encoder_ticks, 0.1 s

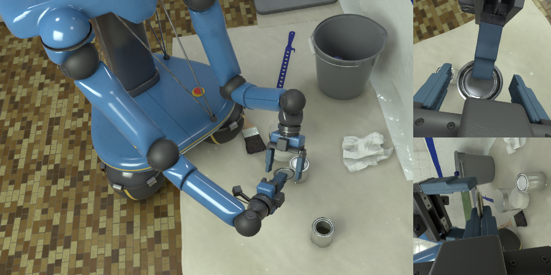R joints -12 43 42 72 -97 -18, 575 108 301, -34 89 -30, 28 -20 -94, 5. L joints 3 13 112 31 -99 -59, 565 124 310, 38 -50 -78, -90 -41 -17, 88. Torso joints 12. Camera 1142 -444 1576, -53 29 -80, 60 79 -11
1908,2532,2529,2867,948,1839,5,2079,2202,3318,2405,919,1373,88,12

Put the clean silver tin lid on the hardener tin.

1908,2532,2529,2867,948,1839,0,2079,2202,3318,2405,919,1373,58,12
